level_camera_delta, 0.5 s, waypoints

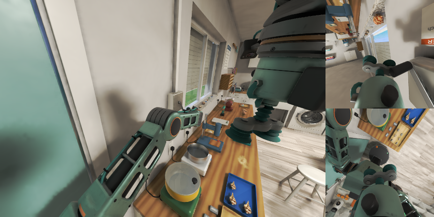R 133 94 138, -8 100 6, 99 7 14, 40. L 216 302 764, 20 16 97, -88 -41 25, 40. Camera 1627, 0 35 94, 100 0 0

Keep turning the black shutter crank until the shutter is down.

R499500499500500500500 L448527431500500500500
